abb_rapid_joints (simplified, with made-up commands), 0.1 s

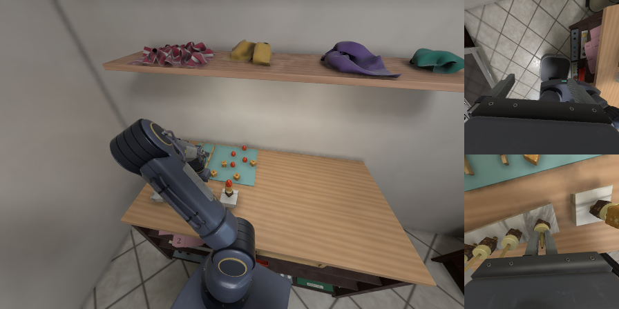R joints -18 43 -73 111 40 45 11, 354 -424 919, -1 0 -100, -99 -14 1, 12. L joints -12 3 6 77 -20 105 13, 370 246 1284, 0 0 -100, 0 -100 0, 110. Torso joints 557. Base. Head -64 43. Camera 8 -74 1576, 32 -65 -69, -90 -44 0
T_ROB_R: MoveAbsJ [-18.1,43.4,-73.5,110.5,39.6,45.2,11.4], v10, fine, tool0;
T_ROB_R: g_MoveTo 12.5;
T_ROB_L: MoveAbsJ [-11.8,2.7,5.6,77.4,-20.1,105.3,13.0], v10, fine, tool0;
T_ROB_L: g_MoveTo 110.0;
Set_torso [556.9];
Set_base [0.0,0.0,0.0];
Set_head [-64.1,43.3];

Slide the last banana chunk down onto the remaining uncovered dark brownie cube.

T_ROB_R: MoveAbsJ [-17.1,43.0,-74.1,108.7,38.6,46.7,11.4], v80, fine, tool0;
T_ROB_L: MoveAbsJ [-11.9,2.7,5.6,77.4,-20.1,105.3,13.0], v10, fine, tool0;
Set_base [0.2,0.0,0.0];
